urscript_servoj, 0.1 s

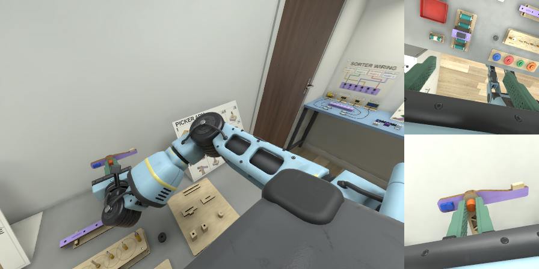R joints 102 7 -120 93 -4 -90 -60, 604 -10 194, 100 -4 -1, -3 -100 0, 14. L joints 5 128 25 102 130 -93 24, 373 400 418, 0 0 -100, 0 -100 0, 110. Torso joints 493. Base. Head -37 35. Camera 117 -53 578, 66 -49 -57, -60 -80 0
servoj([1.7725, 0.1178, -2.0995, 1.6277, -0.0642, -1.5693, -1.0421]) # right
rq_move(222) # right
servoj([0.0850, 2.2412, 0.4281, 1.7736, 2.2647, -1.6260, 0.4229]) # left
rq_move(0) # left
set_torso([0.493])
set_base([0.000, 0.000, 0.0000])
set_head([-0.6406, 0.6090])

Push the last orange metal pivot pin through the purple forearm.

servoj([1.7718, 0.1187, -2.0996, 1.6185, -0.0664, -1.5595, -1.0410]) # right
rq_move(255) # right
